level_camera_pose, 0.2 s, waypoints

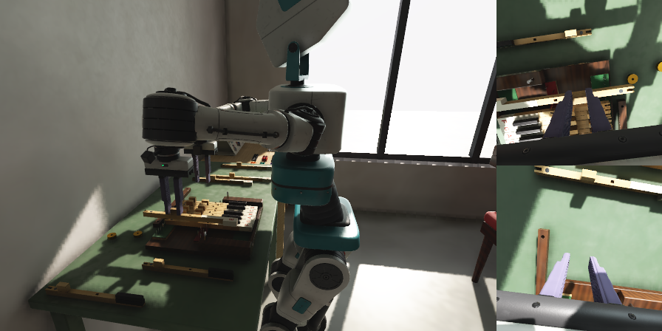R -198 447 1060, -1 100 0, 98 1 -18, 36. L -229 404 723, -1 100 0, -99 -1 17, 25. Base. Camera 525, 0 34 94, 100 1 0
R450612515499600500598501482036 L443601431499600500401499517025 B500500500

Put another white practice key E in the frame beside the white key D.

R452612529500600500598500482036 L451603438500600500402500517015
